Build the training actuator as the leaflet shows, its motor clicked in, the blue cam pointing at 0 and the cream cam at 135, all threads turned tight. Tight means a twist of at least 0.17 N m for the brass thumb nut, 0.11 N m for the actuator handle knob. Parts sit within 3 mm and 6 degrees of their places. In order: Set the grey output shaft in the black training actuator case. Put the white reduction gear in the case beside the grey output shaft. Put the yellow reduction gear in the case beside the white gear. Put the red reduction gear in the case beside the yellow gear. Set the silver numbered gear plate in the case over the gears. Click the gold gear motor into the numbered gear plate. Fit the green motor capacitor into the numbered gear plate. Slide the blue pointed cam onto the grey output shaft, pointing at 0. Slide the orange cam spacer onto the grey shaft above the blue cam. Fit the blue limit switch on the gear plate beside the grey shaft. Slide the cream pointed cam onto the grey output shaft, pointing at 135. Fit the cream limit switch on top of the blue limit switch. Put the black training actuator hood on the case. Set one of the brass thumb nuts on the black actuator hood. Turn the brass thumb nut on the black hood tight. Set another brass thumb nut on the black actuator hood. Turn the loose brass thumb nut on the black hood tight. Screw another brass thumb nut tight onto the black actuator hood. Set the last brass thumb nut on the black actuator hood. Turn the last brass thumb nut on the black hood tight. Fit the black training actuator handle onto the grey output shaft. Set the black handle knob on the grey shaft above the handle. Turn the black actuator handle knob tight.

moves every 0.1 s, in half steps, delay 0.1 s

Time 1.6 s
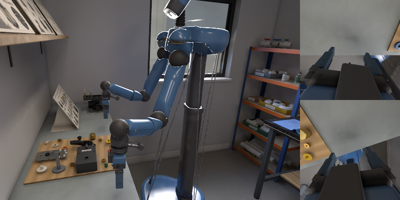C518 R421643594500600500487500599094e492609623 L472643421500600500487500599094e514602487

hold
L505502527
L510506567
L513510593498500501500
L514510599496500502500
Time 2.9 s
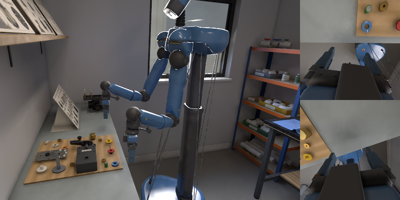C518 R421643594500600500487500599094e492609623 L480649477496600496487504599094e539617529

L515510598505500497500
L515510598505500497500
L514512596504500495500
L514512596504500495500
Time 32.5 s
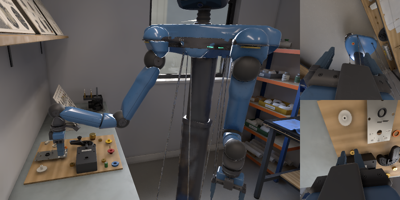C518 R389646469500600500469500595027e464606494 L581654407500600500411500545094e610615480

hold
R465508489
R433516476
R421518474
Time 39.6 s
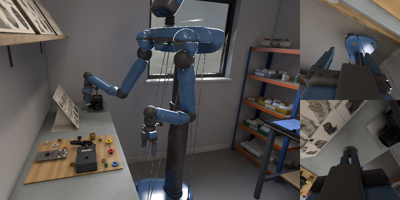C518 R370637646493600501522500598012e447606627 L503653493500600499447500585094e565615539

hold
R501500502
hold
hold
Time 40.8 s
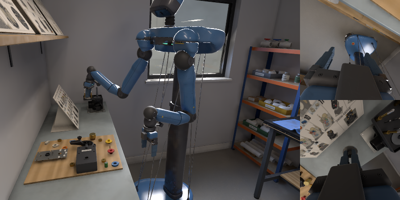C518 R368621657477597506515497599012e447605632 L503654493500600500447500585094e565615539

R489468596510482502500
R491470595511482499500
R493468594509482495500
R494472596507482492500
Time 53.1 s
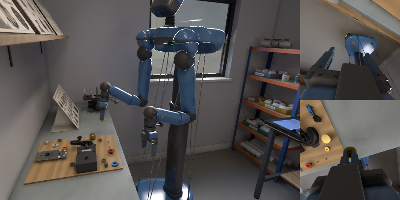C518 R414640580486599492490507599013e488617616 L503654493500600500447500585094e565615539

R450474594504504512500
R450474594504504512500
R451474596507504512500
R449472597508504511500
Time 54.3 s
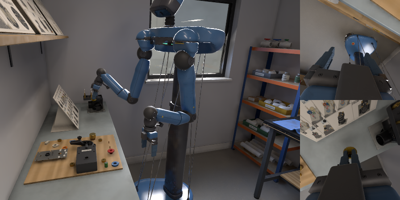C518 R383622644468595507498492600013e463613624 L503654493500600500447500585094e565615539

R453474595506504499500
R455472594505504497500
R457472595504504495500
R456474593502504495500
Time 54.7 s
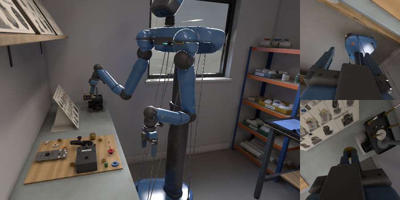C518 R373616665470595512501488599013e449606635 L503654493500600500447500585094e565615539

R456474593500504491500
R459478594497504486500
R458484592495504482500
R460500587492502481500
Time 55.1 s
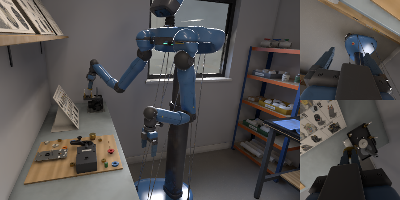C518 R364612686479597511503490599013e435592648 L503654493500600500447500585094e565615539

R465518579490502481500
R480544551491502482500
R492562523492500484500
R498562505493500488500
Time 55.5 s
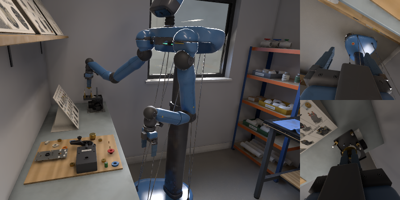C518 R358618700494600503503497600013e426579657 L503654493500600500447500585094e565615539

R500546500496500493500
R501530497498500496500
R501520497
R500512500499500498500
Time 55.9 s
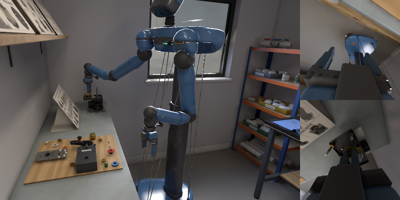C518 R358627700499600500503500600013e425577658 L503654493500600500447500585094e565615539

R500508500
R500504500
hold
hold
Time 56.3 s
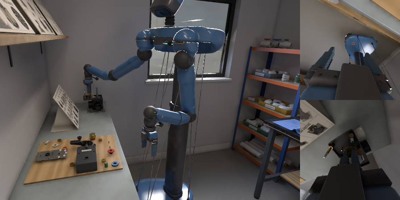C518 R358629700500600500503500600013e425576658 L503654493500600500447500585094e565615539

hold
R502502499
R502508499
R500512500
R500514500
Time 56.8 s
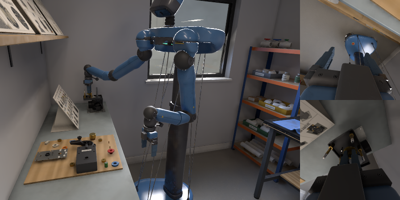C518 R358630700500600500503500600013e425577658 L503654493500600500447500585094e565615539

hold
hold
hold
R502514499
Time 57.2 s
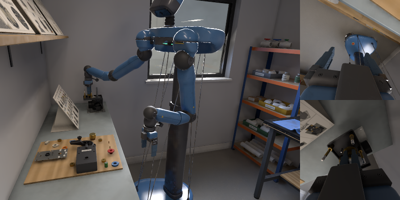C518 R358632700500600500503500600013e425577658 L503654493500600500447500585094e565615539

R502526499
R502526499
R502518499
R502510499
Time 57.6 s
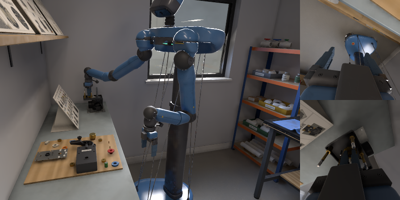C518 R358637700500600500503500600013e426577657 L503654493500600500447500585094e565615539

hold
hold
R502502499498500501510
R502502499498500501509
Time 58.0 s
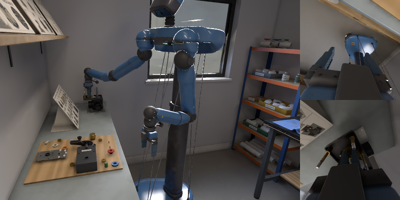C518 R358637700499600500503500600013e426577657 L503654493500600500447500585094e565615539

hold
hold
hold
hold
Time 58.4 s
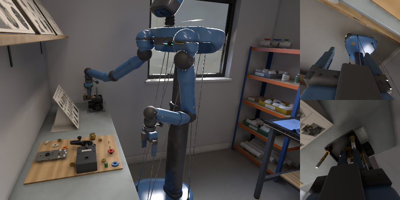C518 R358637700499600499503501600022e426578657 L503654493500600500447500585094e565615539

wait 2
R500482500
R500460500
R498428501505500504500
R499402498508500511506
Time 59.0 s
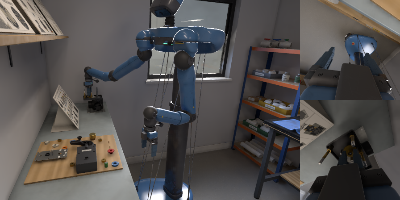C518 R358631700499600500503500600022e426578657 L503654493500600500447500585094e565615539

R506398481509500518500
R515412460511500521500
R528450433511498521500
R536488413509494518500
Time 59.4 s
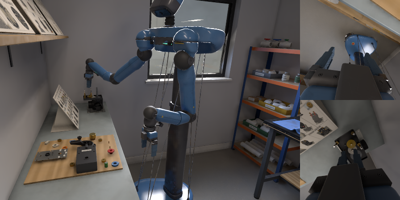C518 R360611694484598509504492600028e433589650 L503654493500600500447500585094e565615539

R539520407505494513500
R541540406502496508500
R541548406499496503500
R542548408496494502500
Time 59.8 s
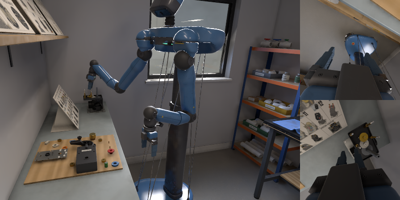C518 R369616674475596512501488599028e446604637 L503654493500600500447500585094e565615539

R544548407496494500500
R544546407494496497500
R542546408495496494500
R544546407494494492500
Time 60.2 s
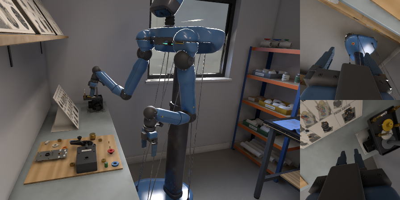C518 R378626653476597508497491600028e459611627 L503654493500600500447500585094e565615539

R544546407494494492500
R545546409493496490500
R545546409493496488500
R545546409495496487500
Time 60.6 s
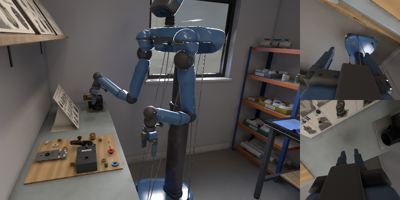C518 R388637633482598503493496600028e470615620 L503654493500600500447500585094e565615539

R545546409495496487500
R546546410497496486500
R546544410499494485500
R544542416499496485500
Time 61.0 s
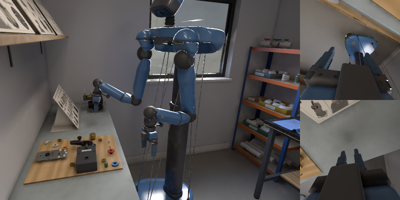C518 R398647612493600501490499599028e477617616 L503654493500600500447500585094e565615539

R528526449499498489500
hold
hold
hold
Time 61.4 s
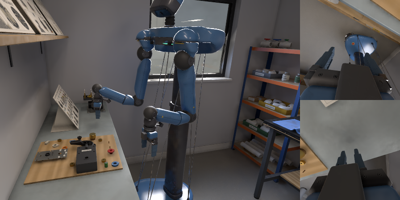C518 R402651603499600500488499599028e479617615 L503654493500600500447500585094e565615539

hold
hold
B500502503
B499507513
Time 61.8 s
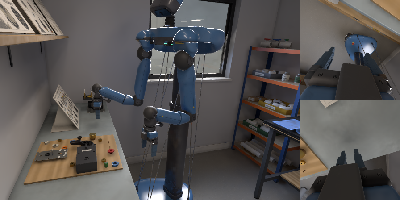C518 R402651603499600500488500599028e478617615 L503654493500600500446500584094e565615539

R501500497 B497515527
B496524541
B495531552
B494535561
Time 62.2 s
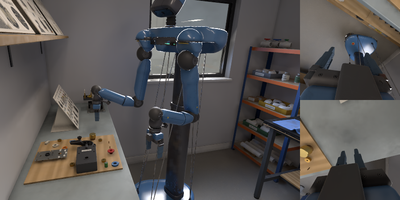C518 R405652585499600499478500598028e482617601 L516653485500600499439501579094e576615536

B493538568
B492540571
R500498504 B492540571
B492538568
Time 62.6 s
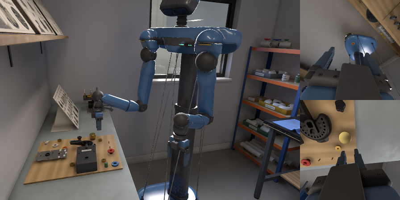C518 R421652544499600500458500591028e491617577 L550654470500600500423500564094e598615533

B493534563
B494530554
B496524544
B497517531
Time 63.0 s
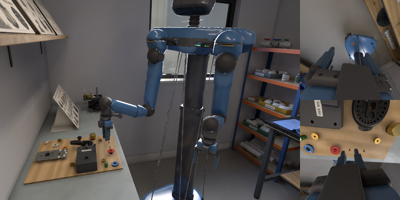C518 R441651514499600500442499582028e503617559 L582654464500600500413500549094e615615535

B499509517
hold
hold
hold
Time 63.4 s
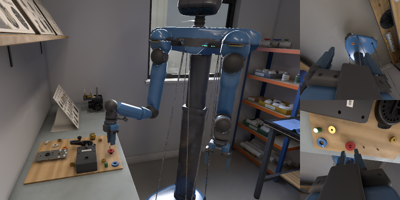C518 R446651507499600500439500579028e505617557 L589654464500600500411500545094e618615536

hold
hold
hold
hold
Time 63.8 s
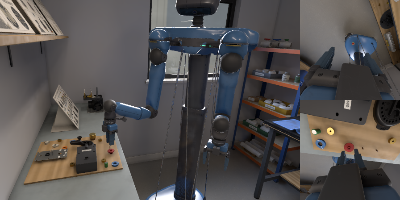C518 R446651507499600499439500579028e505617557 L588654464500600500411500545094e618615535

hold
hold
R499520498
R501536497501498497500
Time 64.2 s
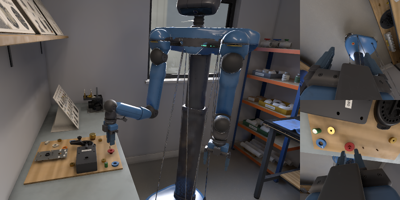C518 R445652507499600499439500579028e505617557 L588654464500600500411500545094e618615535

R504526498
hold
R500500500
hold
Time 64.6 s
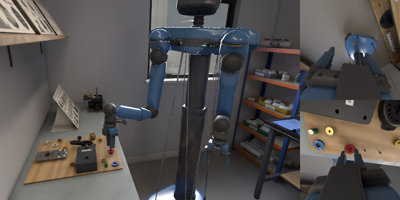C518 R446657507500600500438500578028e505617557 L589654464500600500411500545094e618615535

R498502501
R500512500
R500524500
R500528500
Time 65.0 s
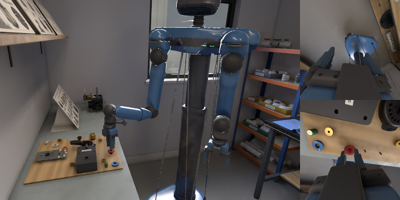C518 R446659507500600500438500579028e506617557 L589654464500600500411500545094e618615535

R500524500
R501514502
hold
hold
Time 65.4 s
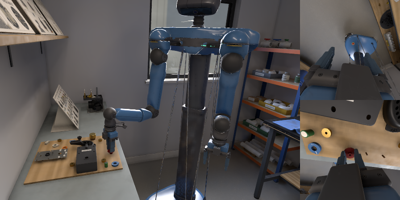C518 R446663507500600500438500579028e506617558 L589654464500600500411500545094e618615535

R500500500500500500473
hold
hold
hold
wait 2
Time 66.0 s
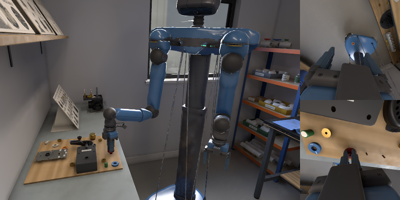C518 R446663507500600500438500579012e506617558 L589654464500600500411500545094e618615535

hold
hold
R500462500498500505500
R497426499494500510500
R496414497490500512500
